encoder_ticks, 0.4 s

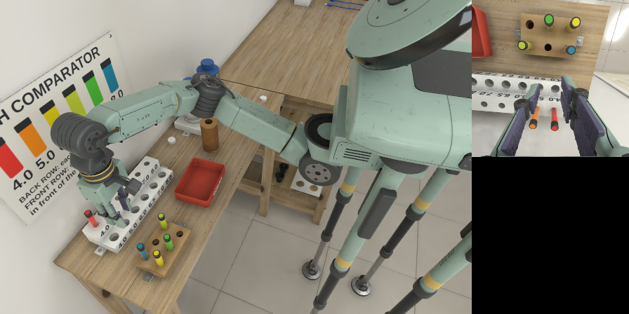R joints 9 110 -74 81 -72 109 -100, 664 304 150, 0 -1 -100, 4 100 -1, 33. Torso joints 581. Base. Camera 289 616 767, 19 -65 -73, -96 -27 -1
2149,3300,1210,2973,1231,3285,916,33,581,0,0,2048

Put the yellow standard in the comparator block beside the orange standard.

2120,3297,1216,3094,1270,3249,1067,33,581,0,0,2048
